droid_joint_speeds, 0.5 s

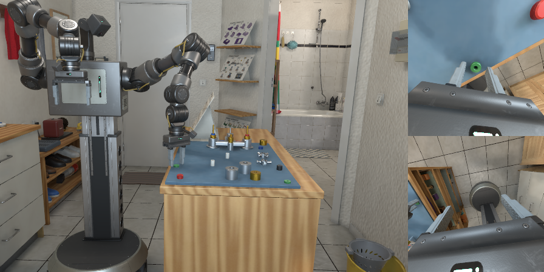R joints 141 -12 -121 91 -44 48 -161, 453 61 1144, 0 0 -100, 0 -100 0, 110. L joints -49 133 6 117 -34 5 2, 409 462 893, 0 -1 -100, 64 -77 0, 45. Torso joints 734. Base. Camera 1725 524 1292, -98 4 -21, 3 100 3

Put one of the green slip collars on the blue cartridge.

[0.00, 0.00, 0.00, 0.00, 0.00, 0.00, 0.00, 0.00, -0.03, 0.00, 0.01, -0.01, 0.01, -0.01, 0.00, 0.59, 0.000, 0.000, 0.000, 0.000]
